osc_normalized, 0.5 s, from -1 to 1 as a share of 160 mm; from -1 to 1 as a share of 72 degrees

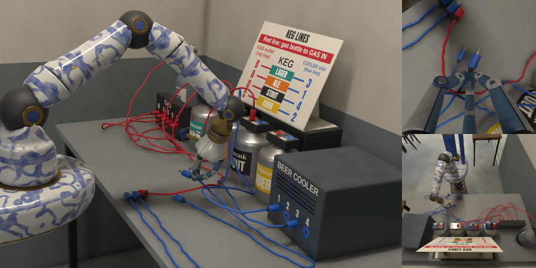R 546 34 851, -15 38 -91, 92 38 1, 0, tips 0 -10 148, 5 5 148, -5 6 147. Base. Camera -122 -1206 1478, 45 83 -33, 89 -46 6

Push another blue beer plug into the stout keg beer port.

[-0.051, 0.525, -0.002, -0.002, 0.000, -0.060, 1.00, 0.000, -0.029, 0.017, 0.035, 0.024, 0.030, -0.035, 0.024, 0.029, 0.000, 0.000, 0.000]
